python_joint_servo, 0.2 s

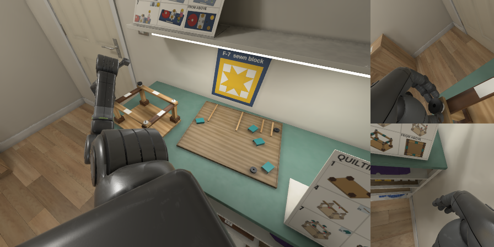R joints 119 101 -112 137 -105 83 -133, 277 -376 204, -25 4 -97, 95 -16 -26, 96, tips 15 -12 123, 21 106 124, 4 106 125, -13 107 122, -28 104 102. L joints -25 42 84 93 4 -104 46, -16 783 172, 0 1 -100, 52 -85 -1, 24, tips 15 -27 125, 24 -66 125, 7 -66 125, -10 -40 66, -22 -39 59. Torso joints 364. Base. Head 62 46. Camera 28 72 618, 32 61 -72, 88 -47 0
right.servo_j([2.071, 1.764, -1.958, 2.393, -1.838, 1.441, -2.325])
right.gripper.move(0.096)
right.move_thumb(0.015, -0.012, 0.123)
right.move_index(0.021, 0.106, 0.124)
right.move_middle(0.004, 0.106, 0.125)
right.move_ring(-0.013, 0.107, 0.122)
right.move_little(-0.028, 0.104, 0.102)
left.servo_j([-0.436, 0.740, 1.473, 1.626, 0.073, -1.813, 0.805])
left.gripper.move(0.024)
left.move_thumb(0.015, -0.027, 0.125)
left.move_index(0.024, -0.066, 0.125)
left.move_middle(0.007, -0.066, 0.125)
left.move_ring(-0.010, -0.040, 0.066)
left.move_little(-0.022, -0.039, 0.059)
torso.move(0.364)
base.move(0.000, 0.000, 0.000)
head.move(1.082, 0.800)

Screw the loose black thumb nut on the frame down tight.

right.servo_j([2.071, 1.765, -1.957, 2.394, -1.838, 1.441, -2.325])
left.servo_j([-0.512, 0.670, 1.599, 1.661, 0.356, -1.638, 0.393])
left.gripper.move(0.021)
left.move_thumb(0.015, -0.031, 0.124)
left.move_index(0.024, -0.064, 0.125)
left.move_middle(0.006, -0.064, 0.125)
left.move_little(-0.021, -0.039, 0.059)
